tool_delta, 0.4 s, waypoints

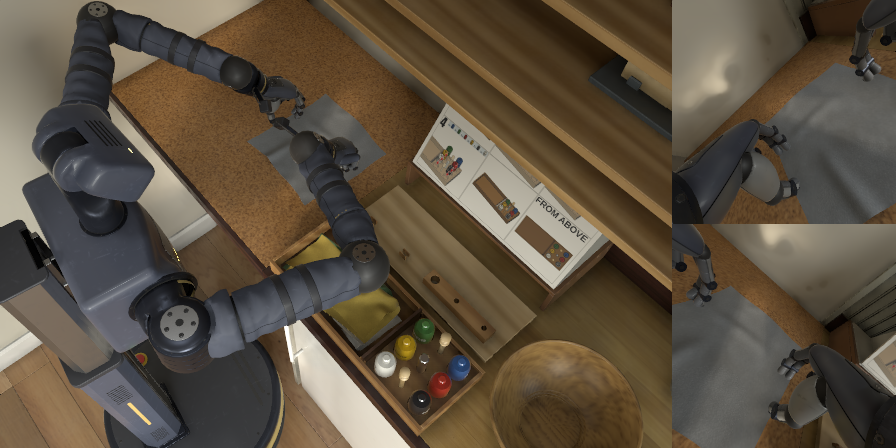R -2 1291 900, -3 100 1, 71 2 70, 42, tips 15 19 124, 24 75 125, 6 75 125, -10 41 66, -22 39 59. L -127 1293 1059, 0 100 -3, -85 -2 -52, 43, tips 15 -18 124, 24 -75 125, 6 -76 125, -10 -40 66, -21 -39 60. Base. Camera 1332, 0 87 50, 100 0 0

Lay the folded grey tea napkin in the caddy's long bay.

R498522509496500502503t500498500i500501500m500501500r500500500l500500500 L498477510504500500501t500501500i500500500m500499500r499500500l500500500 B500500500
